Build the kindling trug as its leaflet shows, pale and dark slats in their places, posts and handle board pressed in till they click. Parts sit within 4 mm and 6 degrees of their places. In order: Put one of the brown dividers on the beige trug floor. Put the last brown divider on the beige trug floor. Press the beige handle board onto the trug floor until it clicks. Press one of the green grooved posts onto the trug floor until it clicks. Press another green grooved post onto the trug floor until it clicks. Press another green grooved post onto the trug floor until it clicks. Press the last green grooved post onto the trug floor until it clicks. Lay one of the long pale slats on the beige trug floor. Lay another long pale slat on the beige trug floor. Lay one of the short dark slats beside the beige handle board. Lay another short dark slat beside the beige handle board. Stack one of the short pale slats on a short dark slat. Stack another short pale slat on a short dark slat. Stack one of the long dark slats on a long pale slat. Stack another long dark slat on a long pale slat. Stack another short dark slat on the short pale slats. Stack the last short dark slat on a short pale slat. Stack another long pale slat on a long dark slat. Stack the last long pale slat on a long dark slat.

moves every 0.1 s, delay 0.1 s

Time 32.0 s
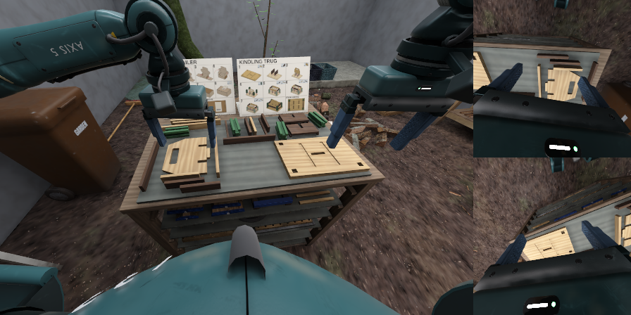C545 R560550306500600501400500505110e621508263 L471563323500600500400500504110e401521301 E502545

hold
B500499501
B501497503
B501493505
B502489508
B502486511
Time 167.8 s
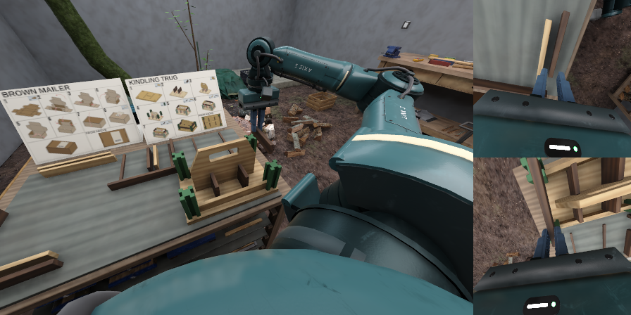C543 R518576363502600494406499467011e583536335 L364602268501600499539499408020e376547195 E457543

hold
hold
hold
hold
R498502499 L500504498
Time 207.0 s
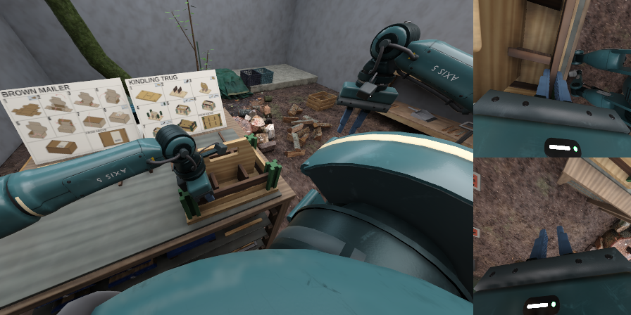C543 R582567349499600499412500547020e615535285 L480603316519598508539500408011e415545262 E457543

hold
R486489501501497500506e497485506 L500500500500500500510
R471478503501495500500e494471512 L500500500500500500509
R457480504501494500500e491475522
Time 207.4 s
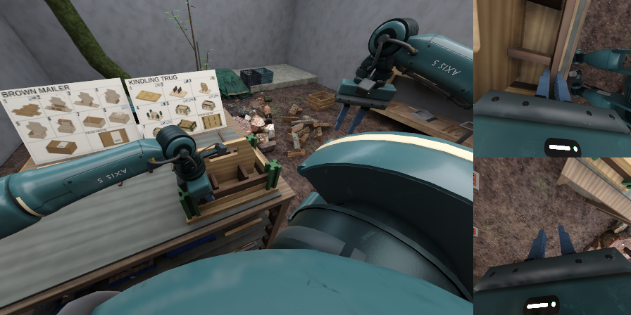C543 R578564349499600500410499544026e615533286 L480604316518598508539500408015e414545262 E457543

R449488504501493500500e490493532 L499498500
R447494504502493501500 L500485500
R446496504502493501500 L499471500500501500500
R445498503502493500500 L494460496501505501500
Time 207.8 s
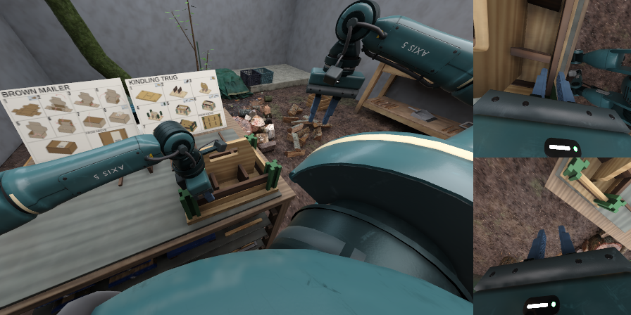C543 R557559351499600502406498535026e610528299 L480599316519598508539500408020e415544262 E457543

R448500504501493500500 L489457492502508501500
R463501503501495500500 L487469491502507501500
R477500501501497501500 L487485491501505501500
R484500501501498501500 L489493491501504500500
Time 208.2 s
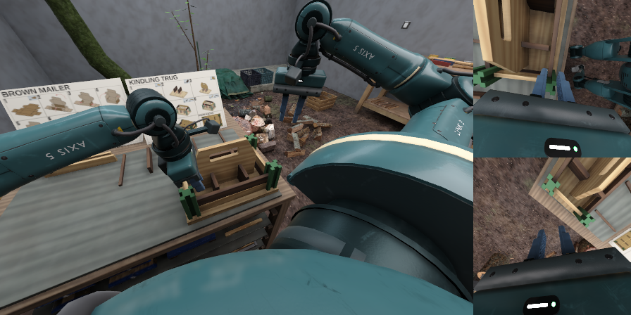C543 R538559352499600504404498527026e600534319 L475584313518598509530503405020e411536259 E457543

R485500501500498500500 L489494491501504500500
R484500501500498500500 L487494492501503500500
R484500501500498500500 L487494492501503501500
R480500502501497500500 L485494489501505501500
